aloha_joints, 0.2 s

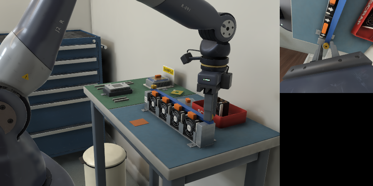R joints 20 39 77 -1 64 -126, 523 -174 91, -1 -1 -100, 96 28 -1, 27. Torso joints 478. Base. Camera -90 -528 382, 67 67 -32, 71 -71 0
[0.355, 0.686, 1.349, -0.010, 1.110, -2.206, 0.25, 0.478, 0.000, 0.000, 0.000]

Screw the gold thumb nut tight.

[0.354, 0.688, 1.349, -0.011, 1.108, -2.423, 0.11, 0.478, 0.000, 0.000, 0.000]
